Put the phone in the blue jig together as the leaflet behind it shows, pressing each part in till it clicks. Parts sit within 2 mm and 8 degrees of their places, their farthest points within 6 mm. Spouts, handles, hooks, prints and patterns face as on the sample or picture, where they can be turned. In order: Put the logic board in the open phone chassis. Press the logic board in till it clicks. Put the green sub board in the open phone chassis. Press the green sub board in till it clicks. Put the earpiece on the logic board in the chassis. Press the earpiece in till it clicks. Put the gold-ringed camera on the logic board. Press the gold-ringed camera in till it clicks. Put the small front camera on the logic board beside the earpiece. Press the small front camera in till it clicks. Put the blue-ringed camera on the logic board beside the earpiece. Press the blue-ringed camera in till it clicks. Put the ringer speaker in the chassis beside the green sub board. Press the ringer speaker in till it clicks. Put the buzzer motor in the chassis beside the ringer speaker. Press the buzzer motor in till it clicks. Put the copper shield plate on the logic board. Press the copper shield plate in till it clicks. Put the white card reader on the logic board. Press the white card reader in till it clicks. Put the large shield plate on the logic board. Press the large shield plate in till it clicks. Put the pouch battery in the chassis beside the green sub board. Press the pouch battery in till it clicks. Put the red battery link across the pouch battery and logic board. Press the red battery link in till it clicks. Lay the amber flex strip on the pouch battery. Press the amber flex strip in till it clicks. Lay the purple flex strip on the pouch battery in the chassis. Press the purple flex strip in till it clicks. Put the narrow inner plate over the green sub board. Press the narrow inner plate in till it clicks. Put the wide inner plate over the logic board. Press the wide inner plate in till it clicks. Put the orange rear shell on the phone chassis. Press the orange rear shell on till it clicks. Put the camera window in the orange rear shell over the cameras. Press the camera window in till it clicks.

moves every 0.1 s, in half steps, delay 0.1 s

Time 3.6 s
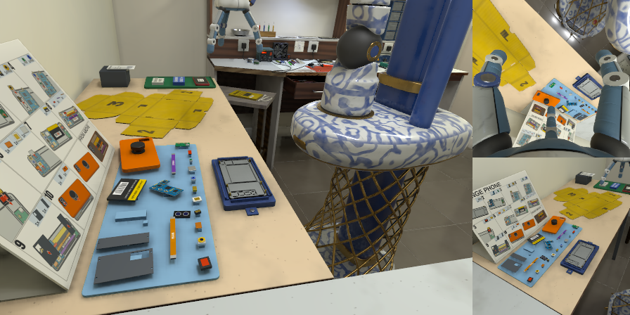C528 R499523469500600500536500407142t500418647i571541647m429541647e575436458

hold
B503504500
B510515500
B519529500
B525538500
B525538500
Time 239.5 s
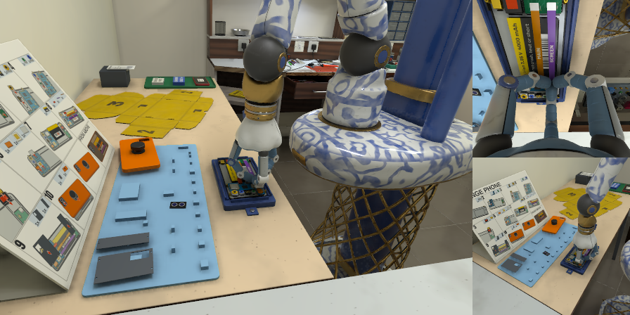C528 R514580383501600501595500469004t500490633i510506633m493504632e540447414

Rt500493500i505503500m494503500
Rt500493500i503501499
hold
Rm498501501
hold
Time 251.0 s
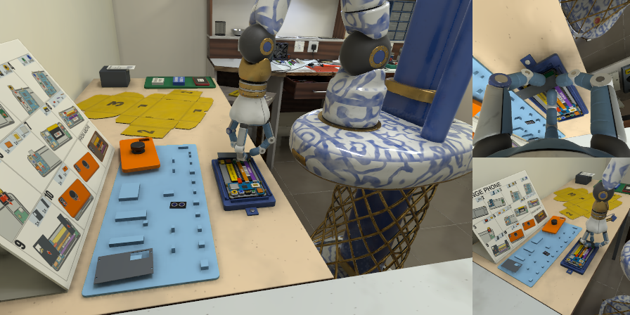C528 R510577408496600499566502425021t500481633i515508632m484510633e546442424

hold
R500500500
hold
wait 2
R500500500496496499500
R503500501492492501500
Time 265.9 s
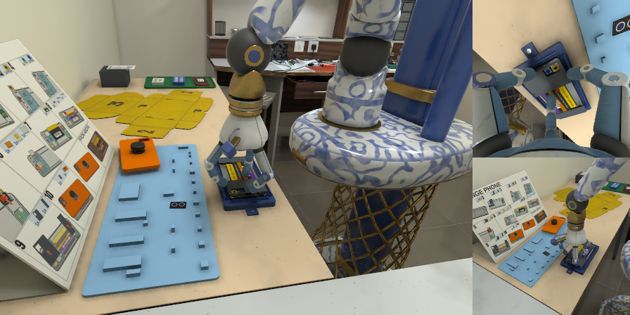C528 R507577377500600500433500574054t500465636i531518636m470517636e555450391

R503500501t500501499i496497498m504498498
R503500501t500502498i496498499m504498499
R504500501t500503498i495498500m505497500
Rt500504498i495498500m505497500
R503500501t500504499i496497500m504497500
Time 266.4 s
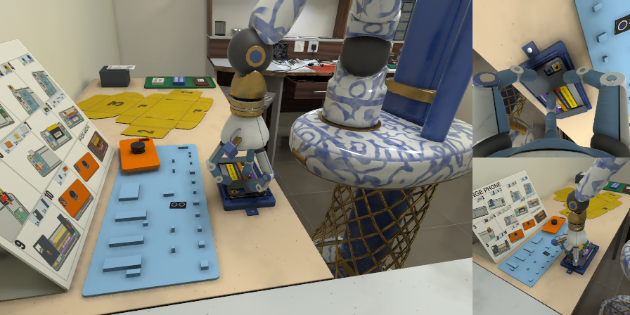C528 R508577378500600500433500574043t500468634i524514633m476514633e556450391

R503500501i496497500m505497500
R503500501t500502500i496497500m505497500
R503498501t500506500i496498500m505498500
R503498501i495498500m505497500
R504500501t500505500i495498500m505497500
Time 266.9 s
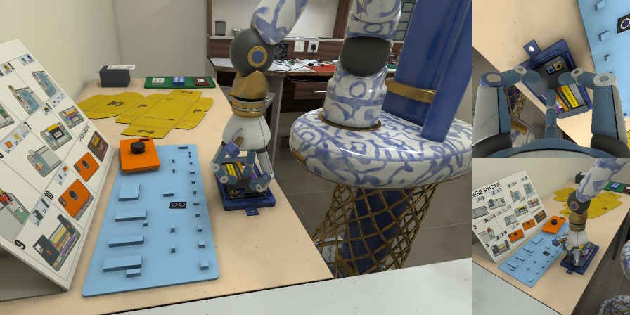C528 R508577378500600500433500574029t500473633i518510633m483510633e556450392

Rt500505500i496497500m505497500
R503500501t500505500i496497500m505497500
Rt500505500i496497500m505497500
R503498501t500505500i495497500m505497500
Rt500505500i495497500m505497500
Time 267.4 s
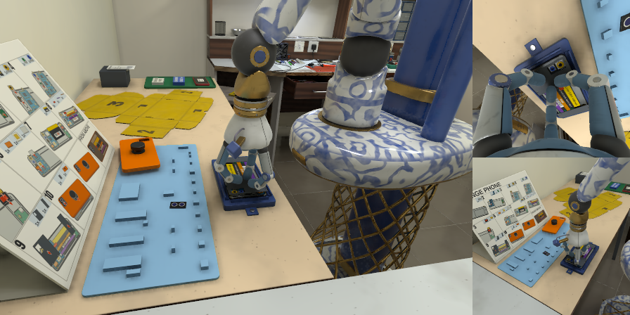C528 R509577378500600500433500574013t500482633i512507633m490506633e556449392

R503500501t500505500i495497500m505497500
R503502501t500505500i495497500
R503504501t500505500m502499499
R502506499t500505500e503506491
R500510500t500505499
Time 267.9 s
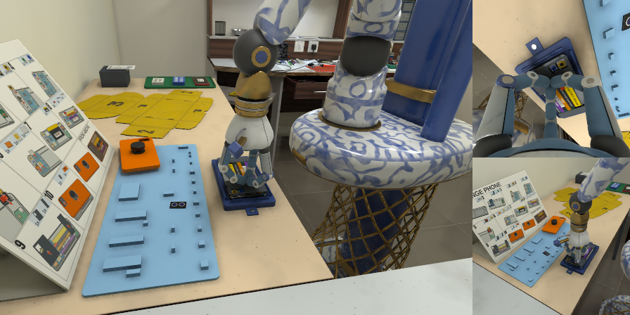C528 R510577378500600500433500574001t500489633i507503634m494502634e556449392

R500510500t500504499i497499498m503499498
R499510503t500503498i494497496m506497496
R500510500
R502512499i494497496
R502516499
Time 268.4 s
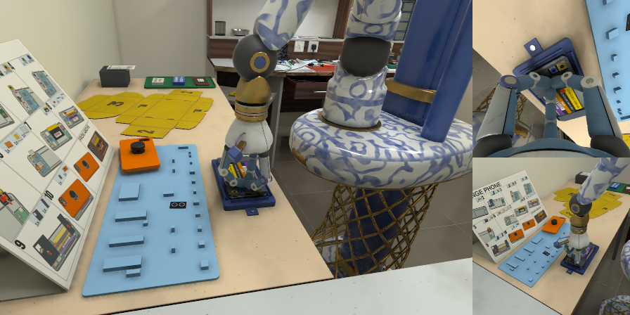C528 R510579378500600500433500574000t500492633i506503634m493502634e556451390

R502518499m506498497
R502522499t500505497i491496495m509497495
R502524499t500510494i484492489m516493489
R502526499t500514490i479489482m521490482
hold
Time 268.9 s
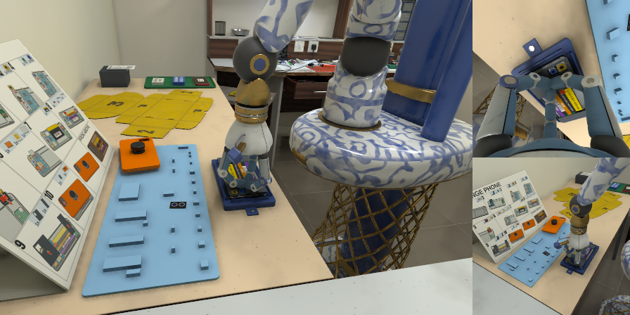C528 R509580378500600500433500574000t500493631i506502631m494502631e555451390

R502524499i480489484
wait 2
R502504499
R502488499i481489485m519490485
R500478500t500505495i489494490m511495490
R497474503t500489499i507505498m493505498
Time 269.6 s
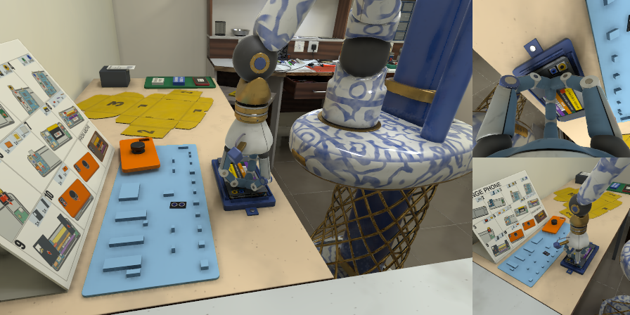C528 R510579378500600500433500574000t500493632i505502632m495502632e556451390

R480482511t500481501i518511500m482512500
R460488519t500481503m481512501
R433490534500502500500t500487503i515509502
R414490545500504500500m493504501
R400490554500506500500
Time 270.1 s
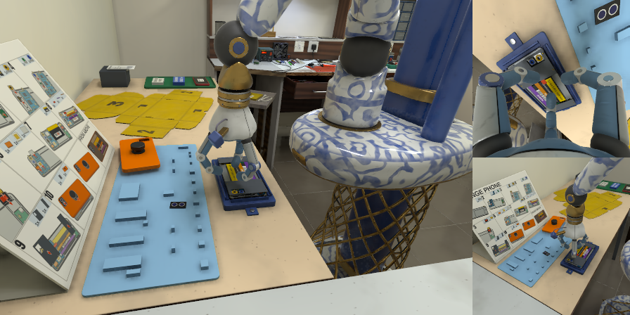C528 R499574384500600500434500575040t500471634i523513632m476514632e553450393

R390490557500506500500t500499499
R387492560501506502500
R387494560499506503500
R386496558499506503500
R388498557
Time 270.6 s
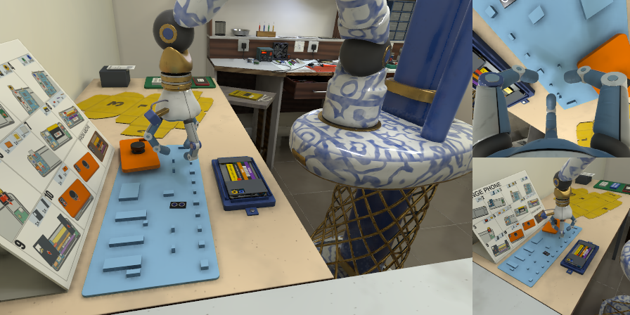C528 R470572400500600500438501578044t500470633i526515632m474515633e536457396

R396500555501504502500
R405500550499504503500
R424502539499504503500
R446506528
R473510513501502502500
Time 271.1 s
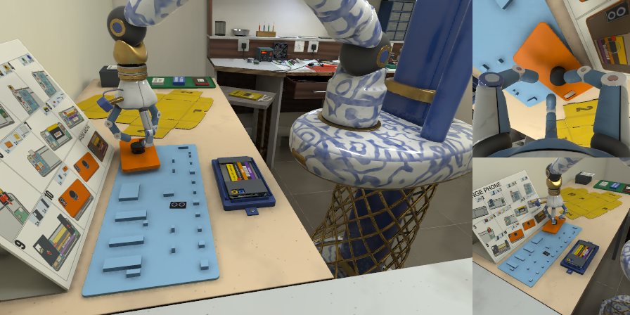C528 R446572413500600499441501580044t500470633i526515632m474515633e518470402

R491512505
R500508500
hold
hold
hold
hold
